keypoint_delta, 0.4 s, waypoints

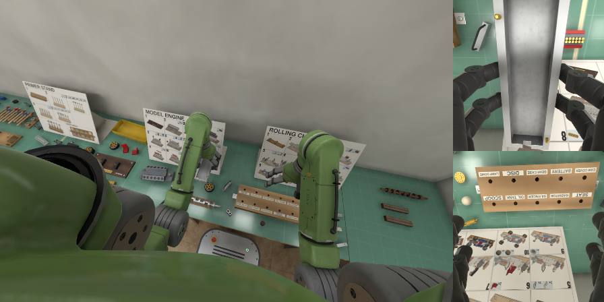R 227 590 210, 0 100 0, -97 0 26, 126, tips 18 -74 147, 18 74 147, -18 74 147, -18 -74 147. L -88 656 339, 0 100 0, -97 0 26, 50, tips 18 34 146, 18 -33 146, -18 -32 146, -18 34 146. Base. Camera 846, 0 85 52, 100 0 0

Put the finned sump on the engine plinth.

R503501500499500500499499500 L503499500514501496484501504t500480495i500526493m500526493r500473492 B483530501
